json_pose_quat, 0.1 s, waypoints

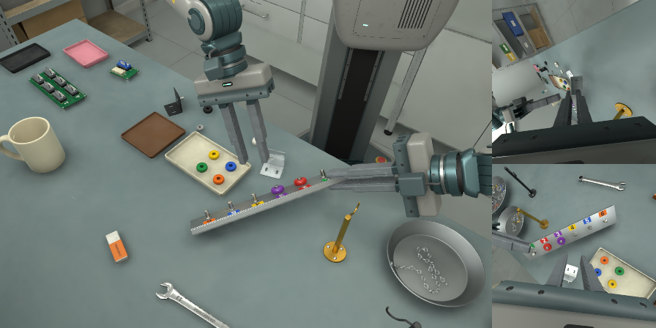R 560 -314 94, 33 28 -90, -11 -93 -34, 32. L 593 -158 83, -26 -82 -51, 50 34 -80, 11. Camera 1026 -280 617, -65 -7 -76, -10 99 0
{"right": {"position": [0.560, -0.314, 0.094], "rotation": [0.160, -0.971, 0.084, -0.155], "gripper": 0.032}, "left": {"position": [0.593, -0.158, 0.083], "rotation": [0.016, 0.294, 0.819, -0.493], "gripper": 0.011}}

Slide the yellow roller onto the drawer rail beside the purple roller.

{"right": {"position": [0.529, -0.353, 0.089], "rotation": [0.102, -0.978, 0.169, -0.066]}, "left": {"rotation": [0.020, 0.292, 0.819, -0.494], "gripper": 0.000}}
